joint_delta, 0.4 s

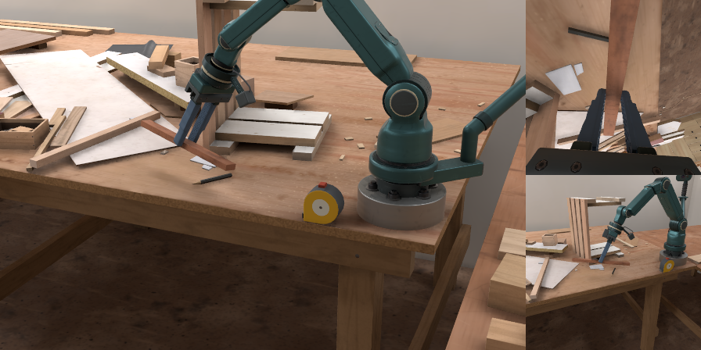R joints -50 32 97 -2 23 32, 299 292 77, 31 35 -88, -39 90 22, 22. Camera -987 625 548, 86 -33 -38, -36 -93 -2

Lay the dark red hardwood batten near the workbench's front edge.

R505404644643472169478
